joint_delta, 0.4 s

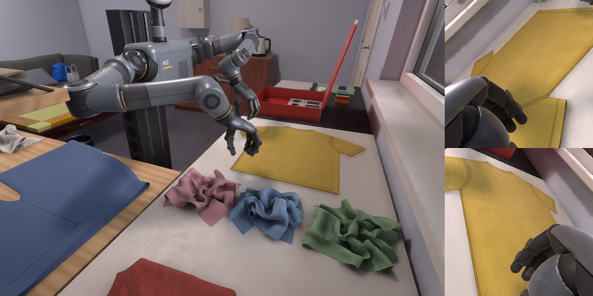R joints 37 78 -34 113 92 -58 -12, 567 -244 826, 0 1 -100, 63 78 0, 33, tips 17 22 124, 26 72 125, 6 72 125, -15 73 121. L joints 90 67 -82 127 -118 70 -100, 449 49 830, -1 -1 -100, -99 14 1, 35, tips 17 -21 124, 26 -72 125, 6 -73 125, -15 -73 121. Torso joints 492. Base. Camera 853 -874 1199, -43 77 -47, 87 49 0

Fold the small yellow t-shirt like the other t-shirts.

R474480479488469532485503t500498500i500501500m500501500r500500500 L466466475484439484524501t500500500i500500500m500501499r500500500 B500500500
